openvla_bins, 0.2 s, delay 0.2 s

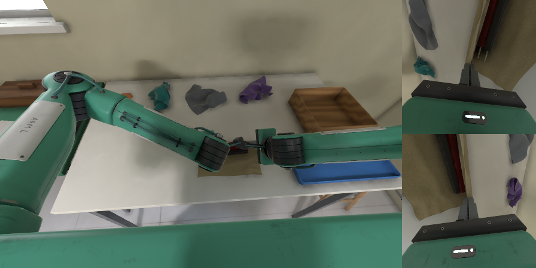R 201 38 628, -7 -1 100, -8 -100 -2, 2. L 13 45 621, -7 -1 100, 8 100 2, 2. Head -3 53. Camera 572, 0 -60 -80

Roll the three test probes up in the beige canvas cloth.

128 129 127 129 128 128 0 128 132 129 135 127 129 0 128 128
